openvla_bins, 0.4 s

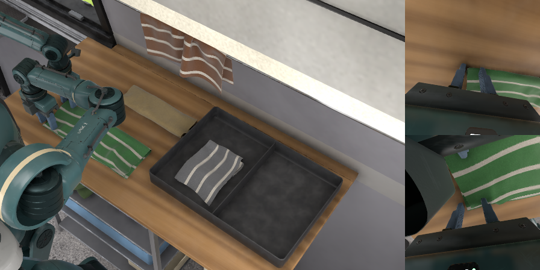R -468 -39 1677, 6 64 76, 79 44 -43, 40. L -419 -106 1732, 1 68 73, 80 44 -41, 31. Base. Camera 1290, 0 -63 -78

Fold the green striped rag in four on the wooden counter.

128 128 128 128 128 128 92 128 130 130 128 128 128 72 128 128 128
